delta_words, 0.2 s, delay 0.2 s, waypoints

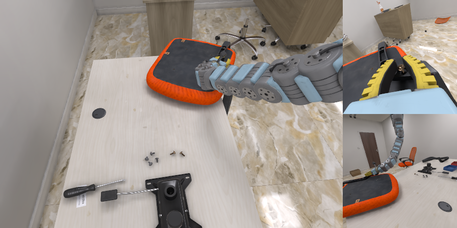R 289 739 972, 59 27 76, 79 2 -62, 16. Base. Camera 854, -1 78 63, 100 2 0

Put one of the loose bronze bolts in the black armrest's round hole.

R up 2 near 2 tipaway 0 close 3 B500500500
